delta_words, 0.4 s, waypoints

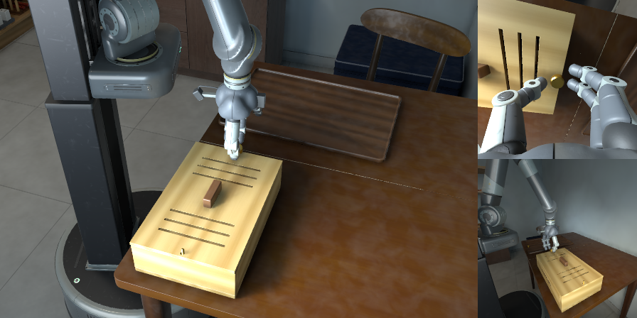R 2 811 1031, 1 100 1, 20 -2 98, 39, tips 0 -32 176, 30 29 178, 0 30 179, -30 124 157. Base. Camera 936, 0 64 77, 100 -1 0

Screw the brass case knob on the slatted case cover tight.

R right 1 down 5 ccw 32 close 1t500499500i500500500m500500500r500500500 B500500500
